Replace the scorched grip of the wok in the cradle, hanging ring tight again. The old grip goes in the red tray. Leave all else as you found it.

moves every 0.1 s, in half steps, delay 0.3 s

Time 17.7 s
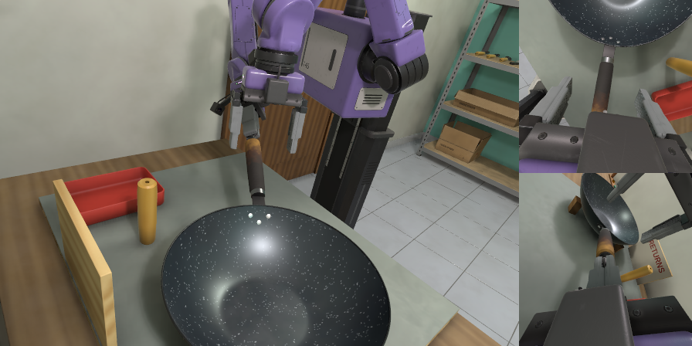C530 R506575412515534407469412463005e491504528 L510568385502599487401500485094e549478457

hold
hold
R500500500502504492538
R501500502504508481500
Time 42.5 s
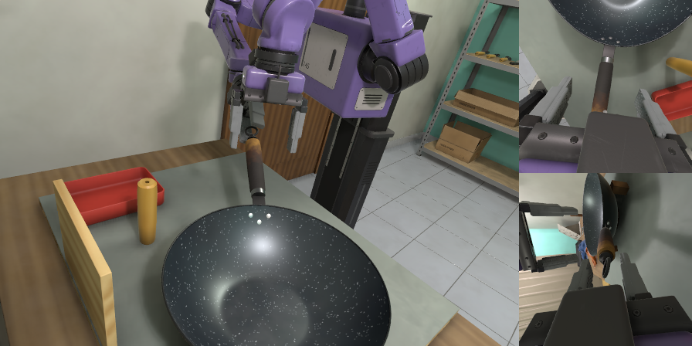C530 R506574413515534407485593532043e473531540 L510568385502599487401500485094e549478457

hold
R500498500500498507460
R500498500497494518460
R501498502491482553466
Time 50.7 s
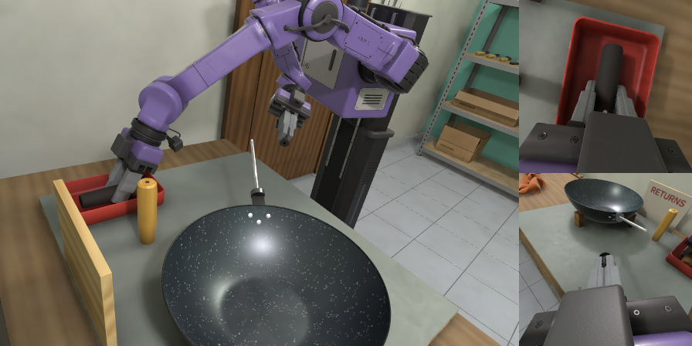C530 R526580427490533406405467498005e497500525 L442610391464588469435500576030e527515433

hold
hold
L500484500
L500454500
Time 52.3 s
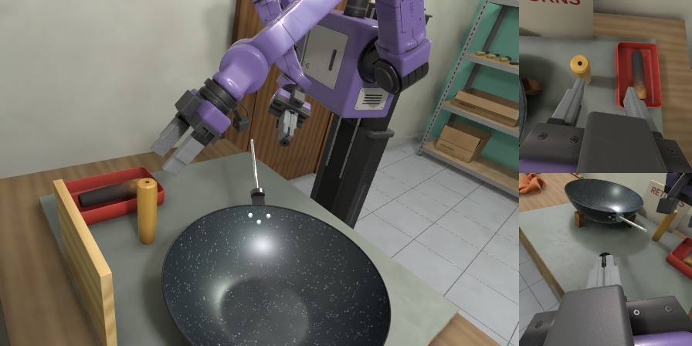C530 R526580427490533406405467498005e497500525 L472578378442575469453500588060e559482425

hold
hold
hold
hold
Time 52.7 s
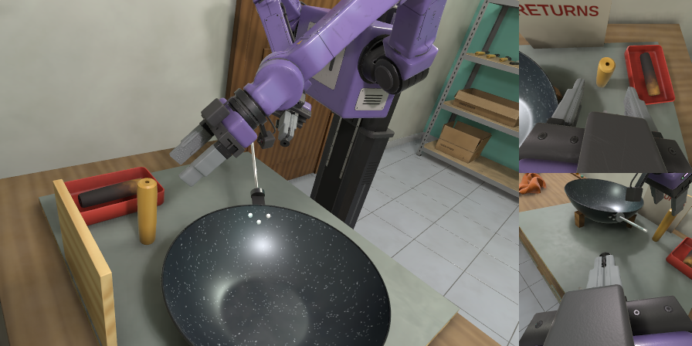C530 R526580427490533406405467498005e497500525 L477577372435570471459500591060e569483418

L481520489
L459540481
L442564473
L440574472
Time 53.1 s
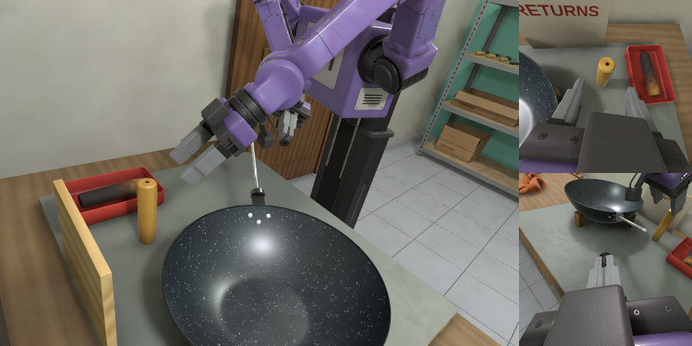C530 R526580427490533406405467498005e497500525 L477577372435571471459500591060e569483418

L450572477
L466560484
L483538492
hold
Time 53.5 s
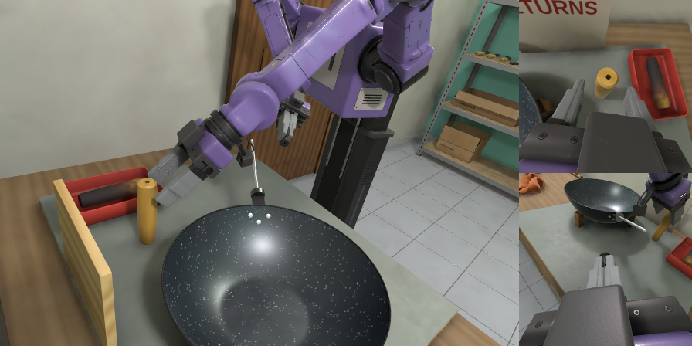C530 R526580427490533406405467498005e497500525 L467590367436571471459500591060e557494413

hold
hold
L498498501500500500460
L498498501500500500460
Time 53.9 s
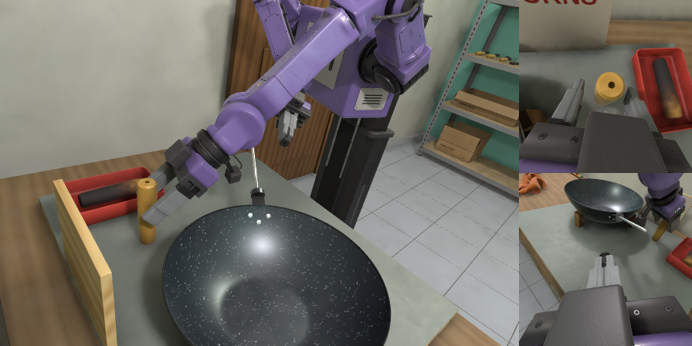C530 R526580427490533406405467498005e497500525 L464594366436571471458500591060e554498411

L498500501500500500460
L500500500500500500490
L500500500500500500490
L500500500500500500490
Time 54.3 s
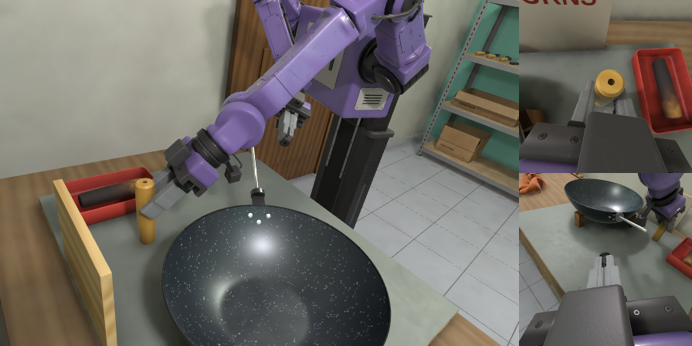C530 R526580427490533406405467498005e497500525 L464594366436571471459500591030e554498412

L500496500
L500474500
L500448500
L499426503499502498500
L503418508498504497500
L508420523495512489500
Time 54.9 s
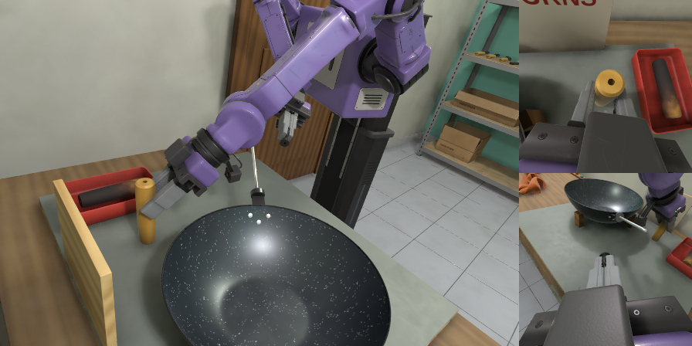C530 R526580427490533406405467498005e497500525 L464592366436571471459500591030e556496412

L513426539493522481500e563474491
L519440552491532475500e561482487
L522454557492534472500e552490486
L524464560491536470500
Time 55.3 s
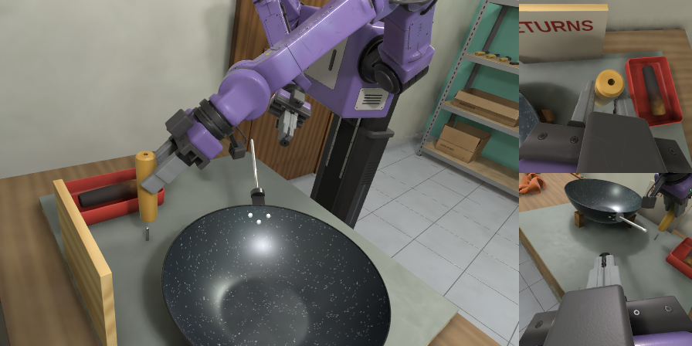C530 R526580427490533406405467498005e497500525 L465579368437573472462503593030e564490412

L523468562491536470500
L523468562490538469500
L524470563490536469500
L525470562490536469500
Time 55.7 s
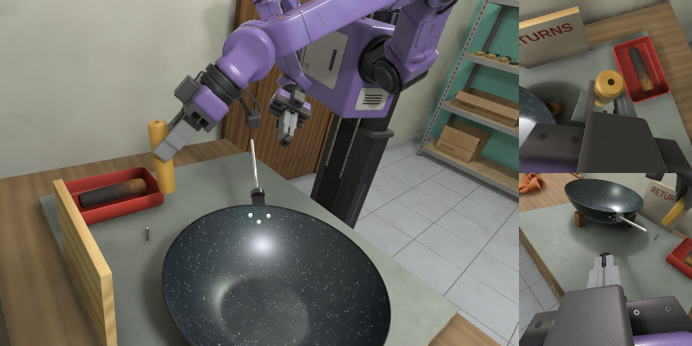C530 R526580427490533406405467498005e497500525 L469570378445581479483513598030e572488411

L525472562491536470500
L524474560491538470500
L526476559488538470500
L526480559488538470500
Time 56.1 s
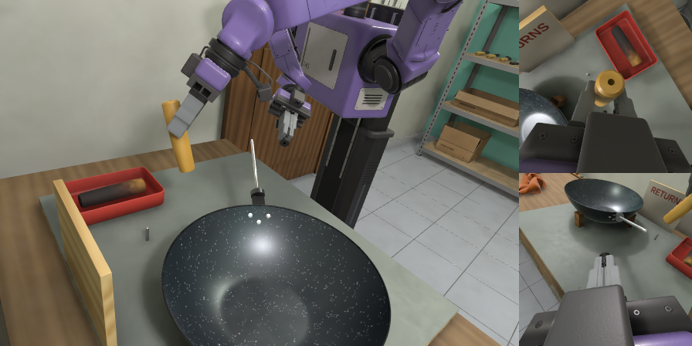C530 R526580427490533406405467498005e497500525 L473565389456589485508521598030e574486412

L527482561488536470500
L527486561489536471500
L527490561489538471500
L529494560489538471500e489492516
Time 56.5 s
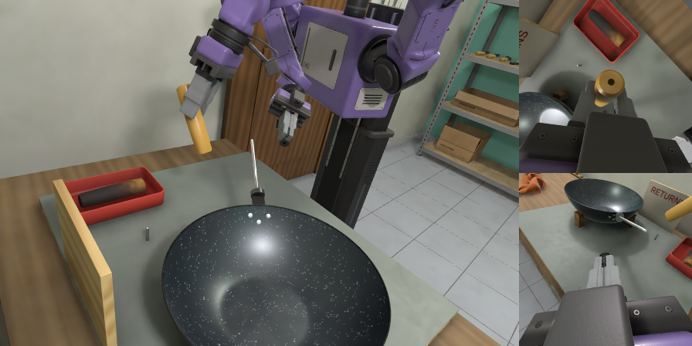C530 R526580427490533406405467498005e497500525 L477561398467594486530524592030e575484414

L529498560489538471500e487492517
L529500557487536473500e486490519
L530504559487536473500
L530508559487538473500
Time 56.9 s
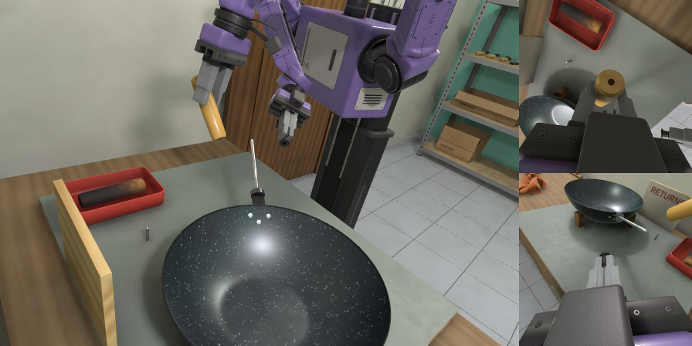C530 R526580427490533406405467498005e497500525 L482559408481597485554523581030e573481418

L530512559487538473500
L530516554487538473500
L532518551487538473500
L532518546488538474500
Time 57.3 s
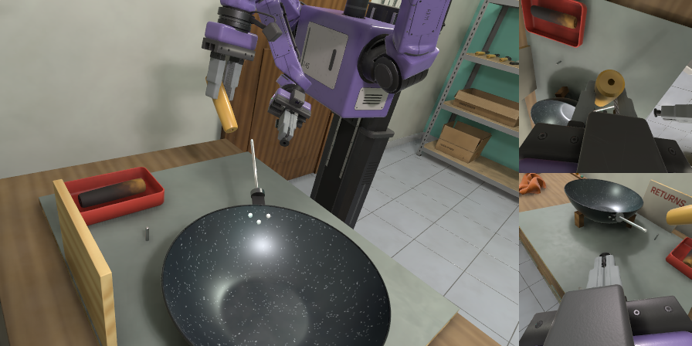C530 R526580427490533406405467498005e497500525 L488560420494598479576518562030e570479423

L533518541488538474500
L535520532487538475500
L537522524486536474500
L537524510487536475500
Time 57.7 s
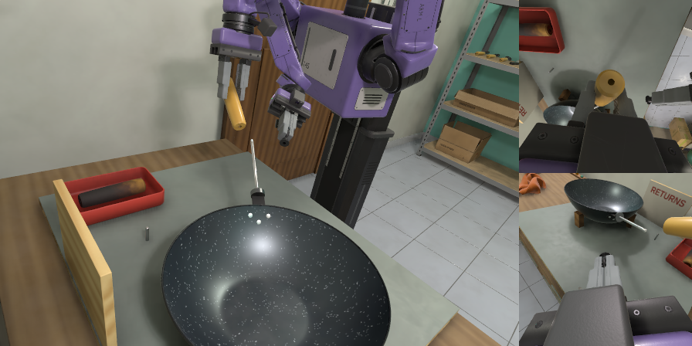C530 R526580427490533406405467498005e497500525 L493563427503596473589510545030e567478426

L537524498489532476500e491506496
L526518493492522484500
hold
hold
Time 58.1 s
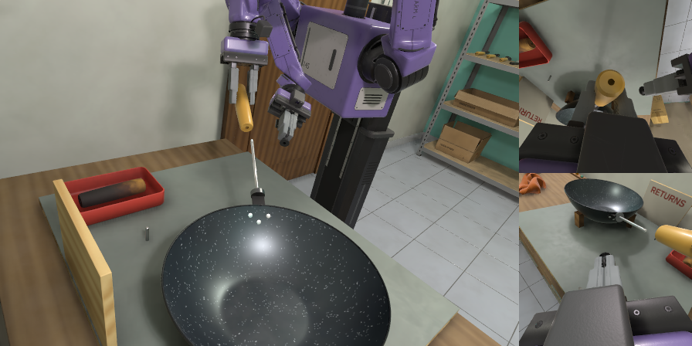C530 R526580427490533406405467498005e497500525 L500567432511592462598496520030e565477429

hold
L502502489504500500500
L505506478507500500500
L506508472
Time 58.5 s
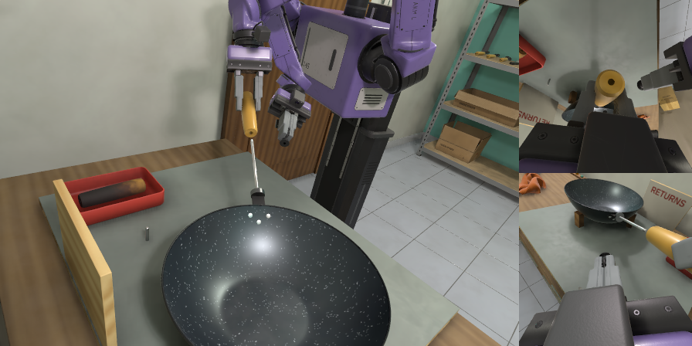C530 R526580427490533406405467498005e497500525 L503569431513590459599492513030e564478429

L506508475
L503506482
L503504486
hold
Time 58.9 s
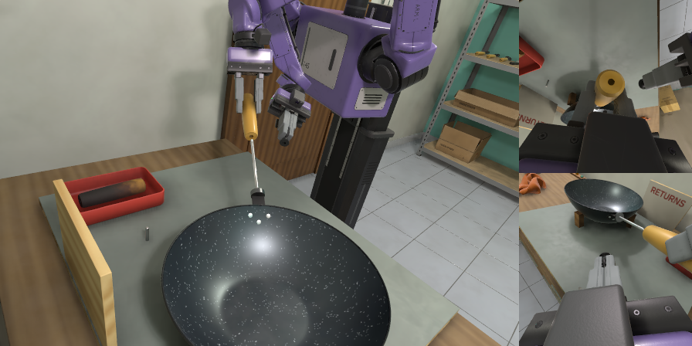C530 R526580427490533406405467498005e497500525 L503570427513591462599491513030e566479425

hold
hold
L500500500
hold
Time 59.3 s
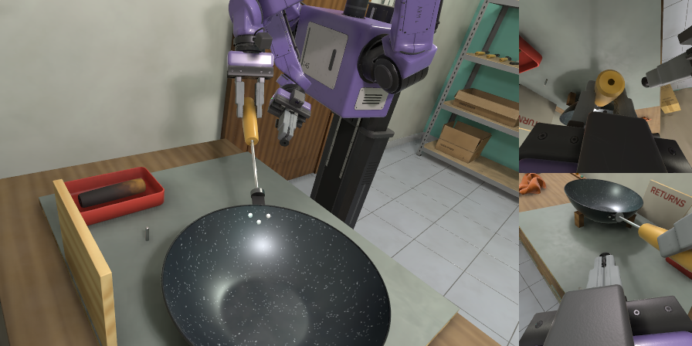C530 R526580427490533406405467498005e497500525 L504571425513591462599491513030e567479424

L501500497
L503508479
L508516457
L511522439
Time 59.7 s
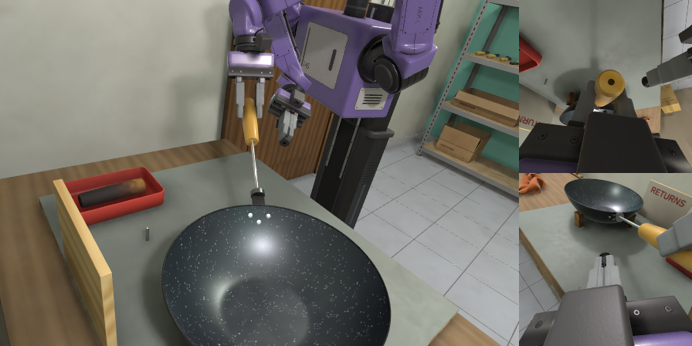C530 R526580427490533406405467498005e497500525 L504571425513591462599491513030e566479424

L513524430e521522458
L513524430
L513526430
L513526430
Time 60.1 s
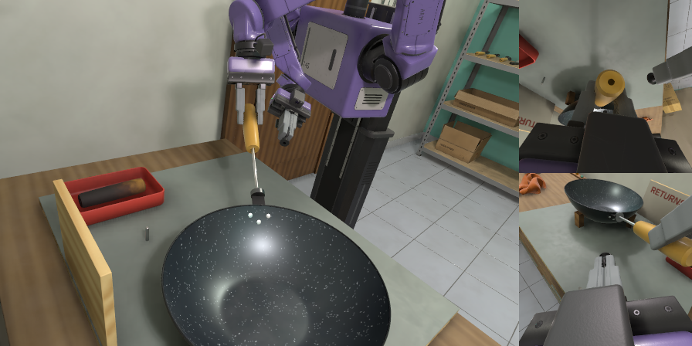C530 R526580427490533406405467498005e497500525 L505573419513591462599491513030e568481421

L514524432
L512520440
L509516451
L507512467e511516481
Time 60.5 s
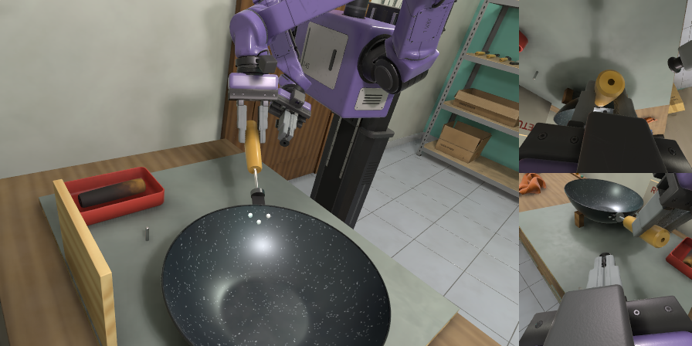C530 R526580427490533406405467498005e497500525 L507578405513591462599491513030e572486413

L503508479
L502504489
hold
hold
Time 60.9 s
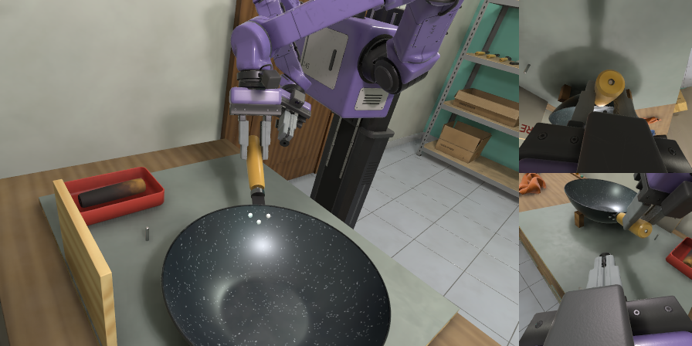C530 R526580427490533406405467498005e497500525 L509581397513591462599491513030e573488410

hold
R502500499504486540500e497502499 L501500497500500500530
R500500500507472578500e496504500
R500500500509462608500e494506502
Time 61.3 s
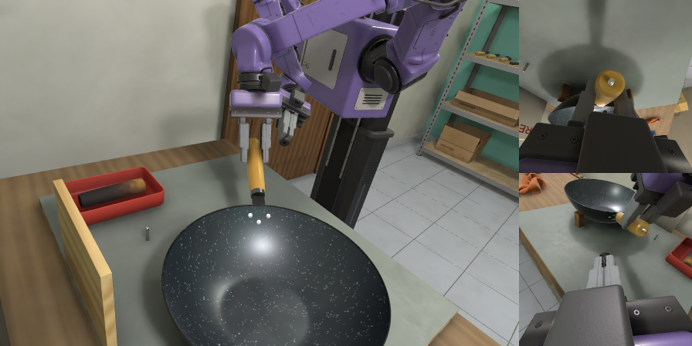C530 R526580427490533406405467498005e497500525 L509581396513592462599491513030e574489409

R496498498510462610500e490506504 L500498500
R482492495506466588500 L501480494
R467486490501470561500e484494520 L502460489
R455482486498472542500e478492526 L504440483
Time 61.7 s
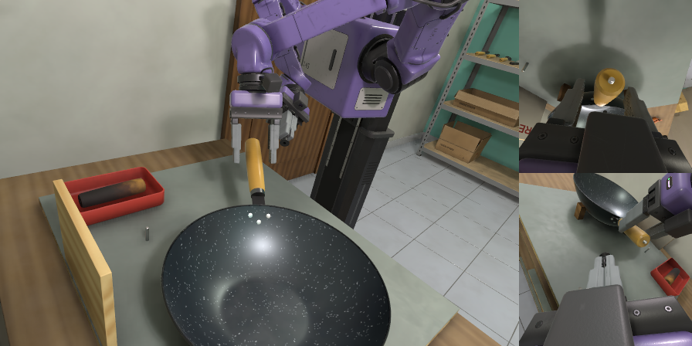C530 R526580427490533406431430482005e496501525 L509581395513592462599491513060e574489409

R453480485498472534500e473496529 L503426486
R450480485500472533500e474494531 L500410493
R451480486500474533500e473500529 L498400501
R451482486500474533500 L499398506
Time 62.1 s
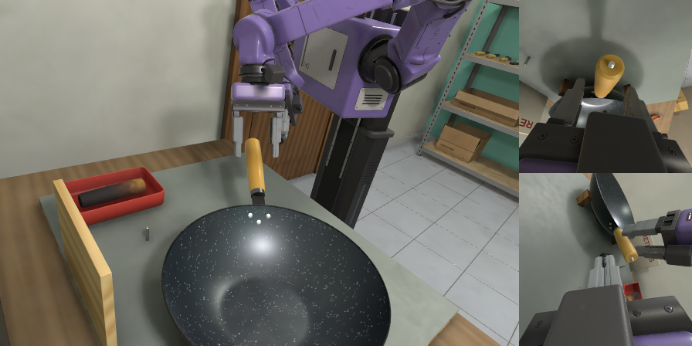C530 R520577425495531405466410472005e494500529 L509574394513592462599492513060e578487410

R453482485500474533500 L498406508
R457484480500474533500 L499424506
R464490478500474533500 L498444504
R476498473500474533500 L501468502
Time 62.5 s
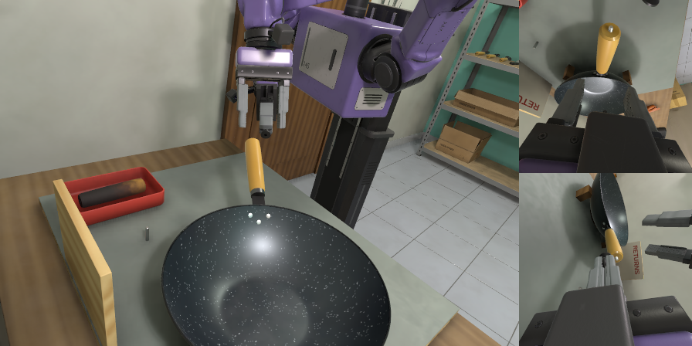C530 R513575422503532405487406468005e490500533 L509559393513592462599492513060e582483413

R485504469499476532500 L500486500
R494504475500484522500
hold
hold
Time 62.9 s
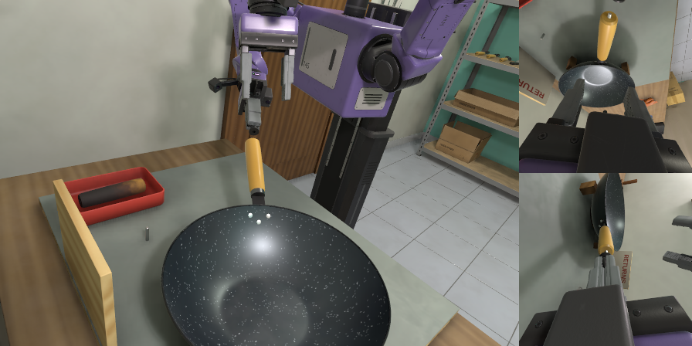C530 R506573418513534407515406468005e485505535 L509548394513592462599492513060e584480416

hold
hold
R503504493
R503508486
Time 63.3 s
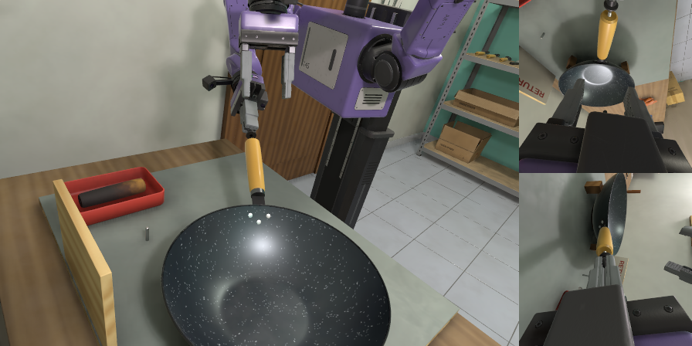C530 R505573415515534407523408469005e484507535 L509548394513592462599491513060e584480417

R504508483
R501504487
R502502492
R501502494
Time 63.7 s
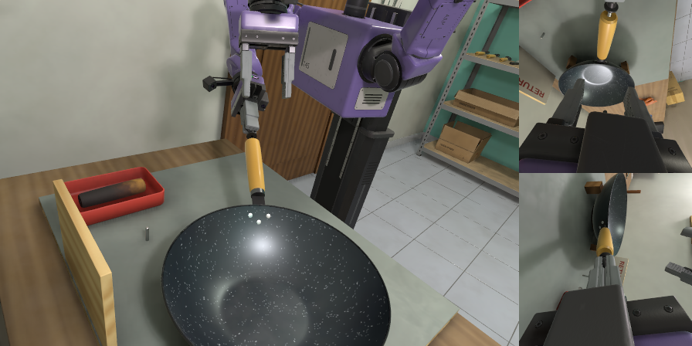C530 R506574414515534407523408469005e485508533 L509548394513592462599491513060e584480417

R501500497499500498500
R501500497501502494500
R501500497503506482500
R501500497506514465500
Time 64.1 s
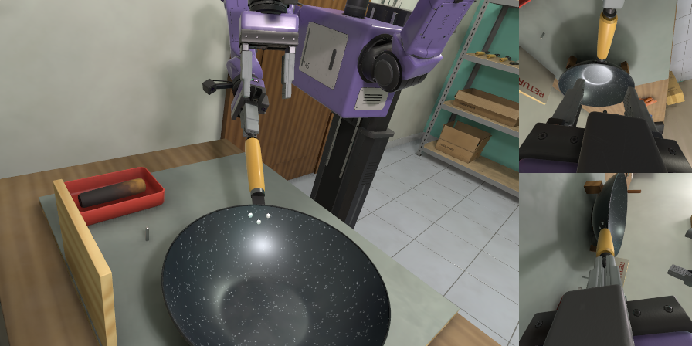C530 R506574413515534407523408470005e485508532 L509548394513591462599491513060e584480417

R501500497512524433500
R501500497517536404500e469544518 L500500500
R501500497519542384500
R501500497521546377500
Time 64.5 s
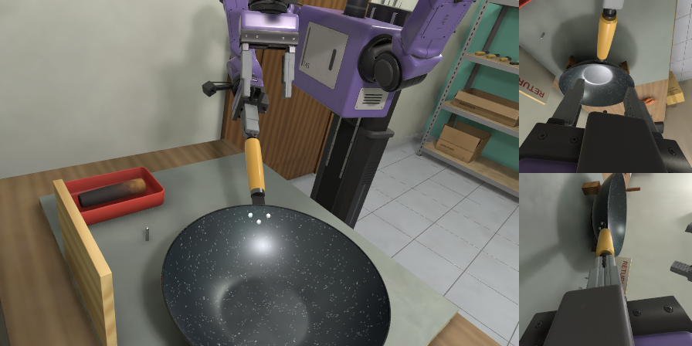C530 R506574413515534407513406468005e484509533 L509548394513592462599491513060e584480417

R501500497520546376500
R501500497520546376500
R501500497520546376500
R501500497522546375500
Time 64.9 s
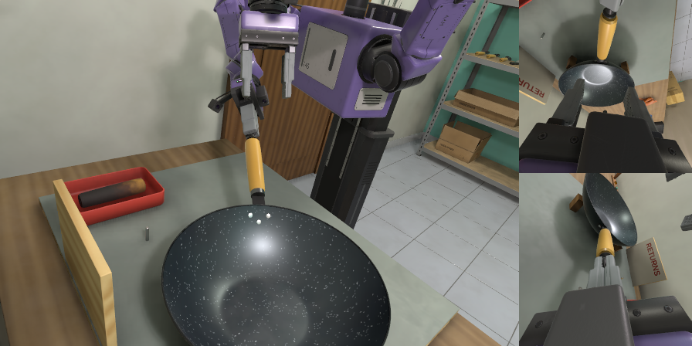C530 R506574413515534407441428464005e478518536 L509548394513591462599491513060e584480417

R501500497520546376500
R501500497520546376500
R501500497520546376500e486550511
R501500497520546376500
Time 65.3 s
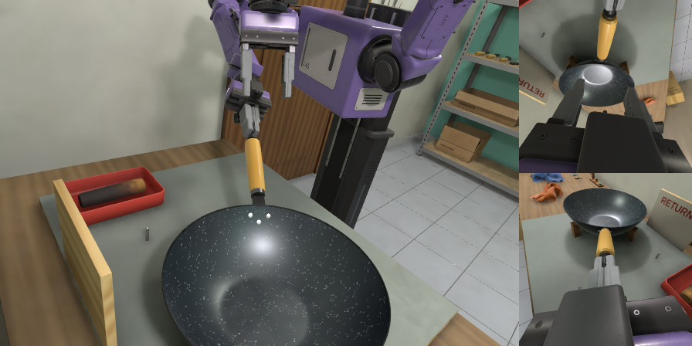C530 R506574413515534407404485479005e476523538 L509548394513592462599491513060e584480417

R501500497520546376500
R501500497520546376500e490562514
R501500497520546376500e492572517
R501500497520544376500
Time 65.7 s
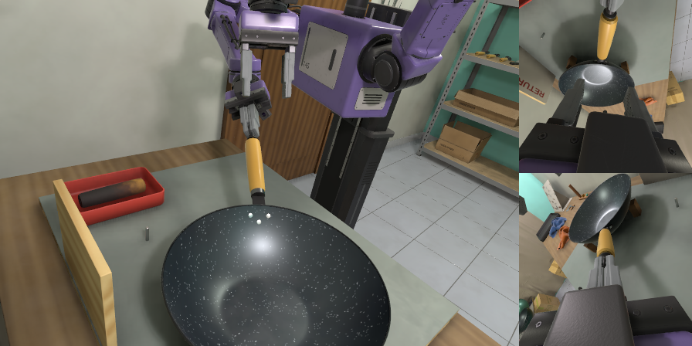C530 R506574413515534407418557508005e473531540 L509548394513592462599491513060e584480417

R499500498521544377500e501586513
R499500498521546377500
R502500499520546376500
R502500499520546376500
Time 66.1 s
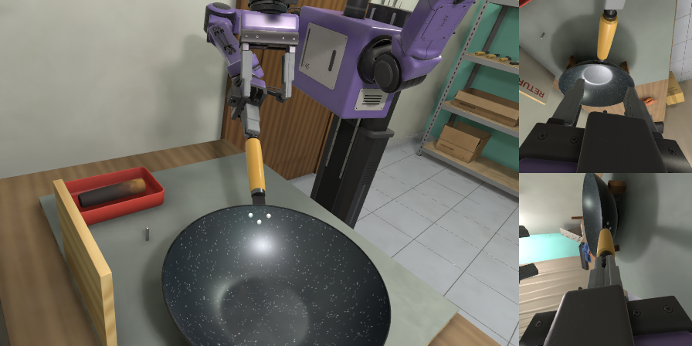C530 R506575413515534407493594534005e472545543 L509548394513592462599491513060e584480417

R501500497520546376500
R501498497521546377500
R502500499521546377500e546590497
R500500500521546377500
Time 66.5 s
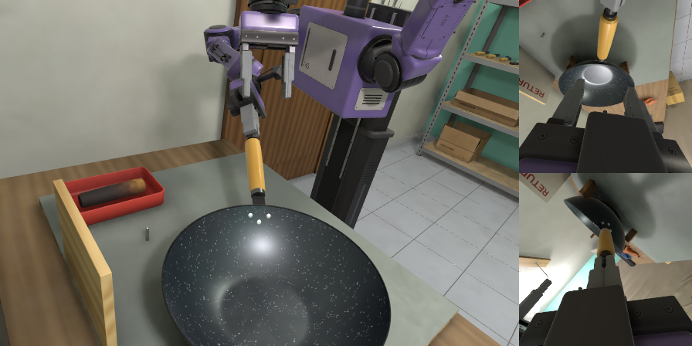C530 R506575413515534407559572536005e474558544 L509548394513592462599491513060e584480417

R500500500520546376500
R499498498520546376500
R499498498521546377500e567568486
R502498499521546377500
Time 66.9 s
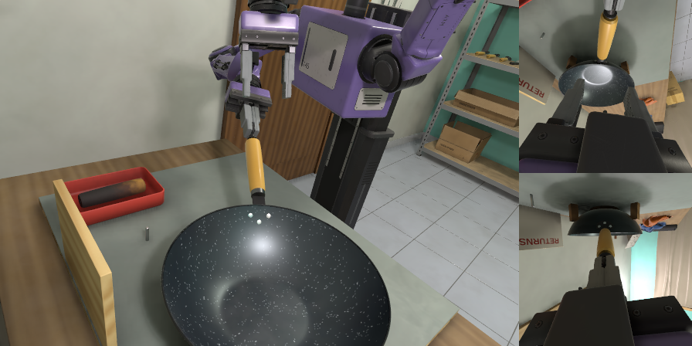C530 R506575413515534407599497515005e483576544 L509548394513592462599491513060e584480417

R502500499521546377500
R502500499521546377500
R500498500521546377500e562536482
R500498500520544383500e536520489
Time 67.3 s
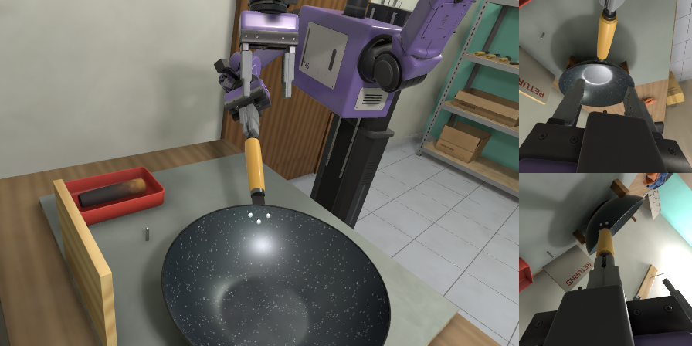C530 R506575413515534407569430485005e495588541 L509548394513592462599491513060e584480417

R500498500514530418500
R499498503
hold
hold
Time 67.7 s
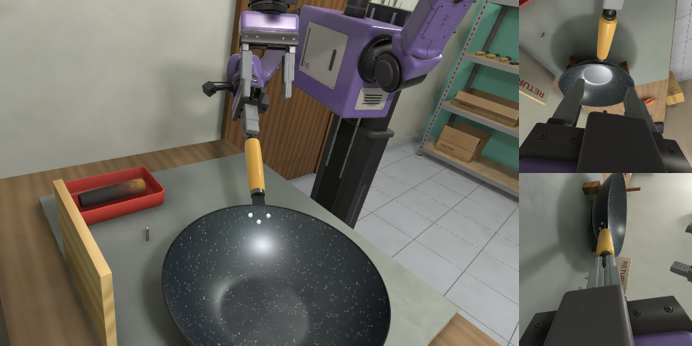C530 R506575413515534407508406466005e503592539 L509548394513592462599491513060e584480417

hold
R501498502499498506538
R500498500497494518500
R502498499489480554500
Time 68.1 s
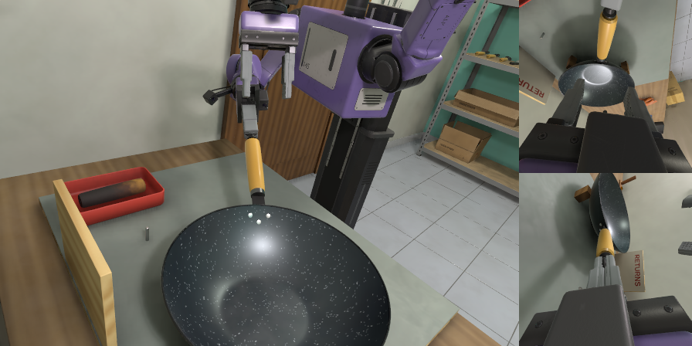C530 R506575413515534407489407464005e503592539 L509548394513592462599491513060e584480417

R502500499484466591500
R500502500479458616500
R498500501477454624500
R498500501478454625500
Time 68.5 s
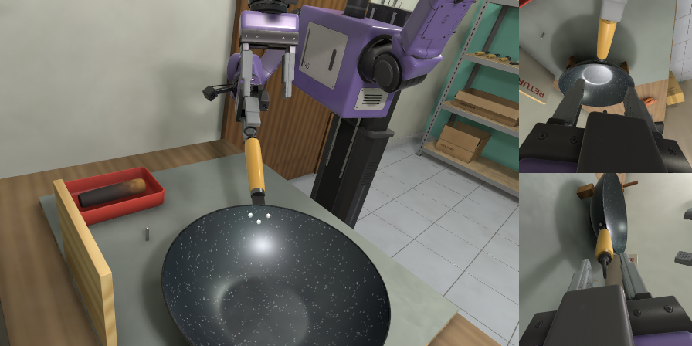C530 R506574412515534407517407468043e498590540 L509548394513592462599491513060e584480417

R498500501478454625500
R501500502478454625500
R501500502478452625500
R501500502478452625500e453418504
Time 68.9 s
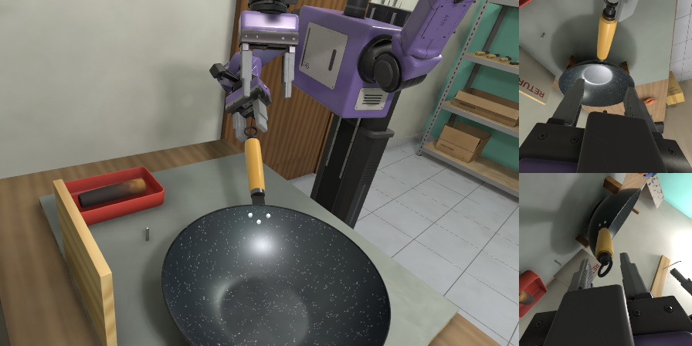C530 R506574412515534407583445493043e485579543 L509548394513592462599491513060e584480417

R498500501480454624500
R500500500478454625500
R498500501478454625500
R500500500479454627500
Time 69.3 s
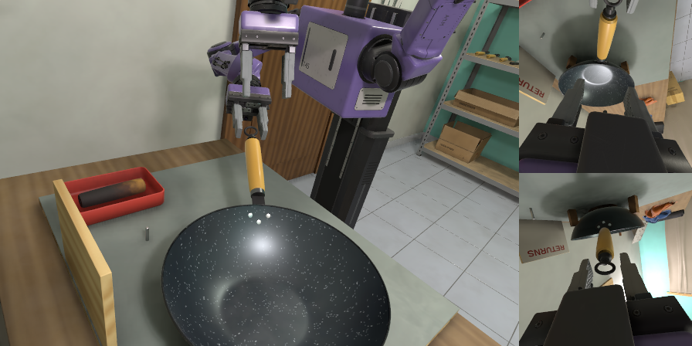C530 R506574412515534407596519523043e477565544 L509548394513592462599491513060e584480417

R500500500481454626500
R501500502480454624500
R501500502480454624500
R501500502480454624500
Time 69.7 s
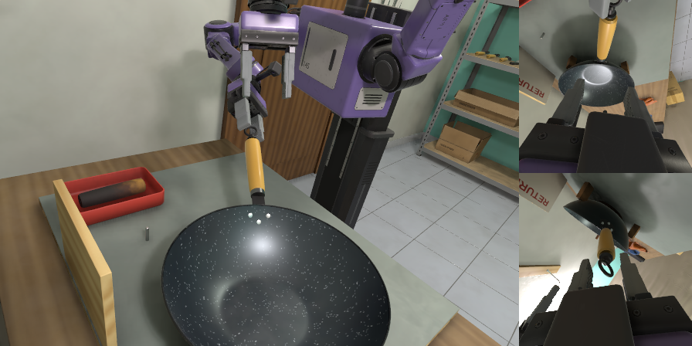C530 R506574412515534407555576536043e473552544 L509548394513592462599491513060e584480417

R500500500480454624500e507438488
R500500500480454624500
R500500500478454625500
R500498500478454625500
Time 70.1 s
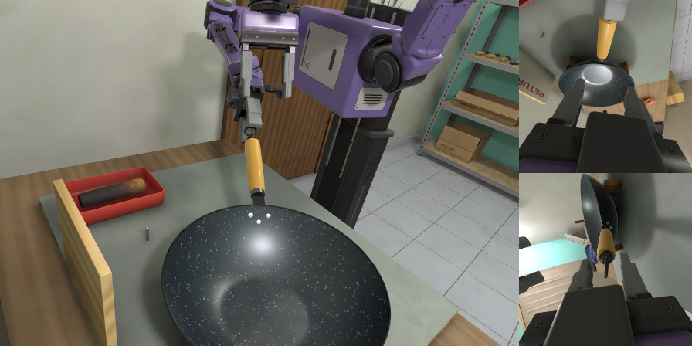C530 R506574412515534407476592530043e472537541 L509548394513592462599491513060e584480417

R501500502478454625500
R501500502480454624500
R500500500480454624500
R500498500480454624500
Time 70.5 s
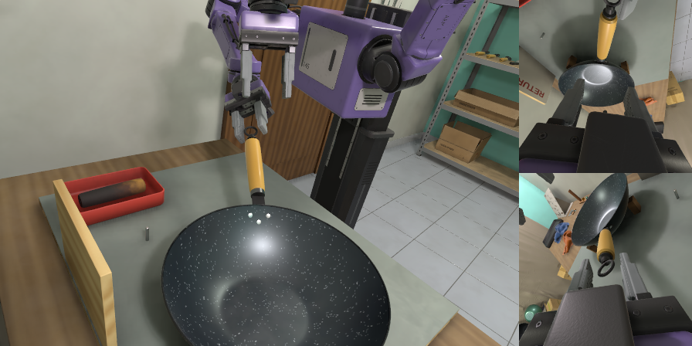C530 R506574412515534407409541500043e475527539 L509548394513592462599491513060e584480417

R500500500478454625500
R500500500478454625500e522460486
R500500500478454625500
R500498500478454625500
